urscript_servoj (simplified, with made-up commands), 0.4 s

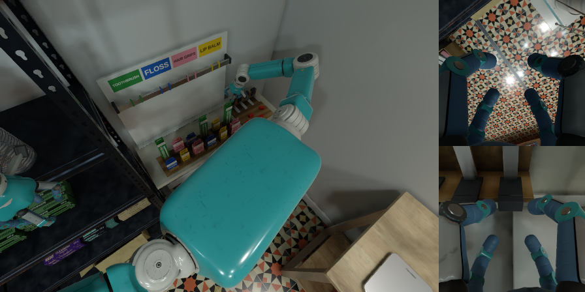R joints 41 86 -65 98 74 -50 -3, 452 -522 104, 30 -7 -95, 81 54 22, 48, tips 0 -31 123, 31 0 123, 0 31 123, -31 0 123. L joints 109 95 -63 114 -51 115 -37, 296 359 516, 1 0 -100, 0 -100 0, 48, tips 0 31 123, 30 0 124, 0 -30 124, -30 0 124. Torso joints 576. Base. Camera -63 188 976, 33 -39 -86, -74 -67 1
right: servoj([0.7238, 1.5013, -1.1302, 1.7057, 1.2944, -0.8741, -0.0525])
right: rq_move(157)
right: set_thumb([0.000, -0.031, 0.123])
right: set_index([0.031, 0.000, 0.123])
right: set_middle([0.000, 0.031, 0.123])
right: set_ring([-0.031, 0.000, 0.123])
left: servoj([1.9044, 1.6543, -1.1032, 1.9820, -0.8912, 2.0096, -0.6414])
left: rq_move(158)
left: set_thumb([0.000, 0.031, 0.123])
left: set_index([0.030, 0.000, 0.124])
left: set_middle([0.000, -0.030, 0.124])
left: set_ring([-0.030, 0.000, 0.124])
set_torso([0.576])
set_base([0.000, 0.000, 0.0000])

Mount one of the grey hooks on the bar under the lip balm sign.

right: servoj([0.7177, 1.4995, -1.1320, 1.7047, 1.2880, -0.8666, -0.0493])
right: set_index([0.030, 0.000, 0.123])
right: set_middle([0.000, 0.030, 0.123])
right: set_ring([-0.030, 0.000, 0.123])
left: servoj([1.9046, 1.6576, -1.1024, 1.9855, -0.8895, 2.0093, -0.6405])
left: set_index([0.031, 0.000, 0.124])
left: set_middle([0.000, -0.031, 0.124])
left: set_ring([-0.031, 0.000, 0.124])
set_base([0.000, 0.000, 0.0001])
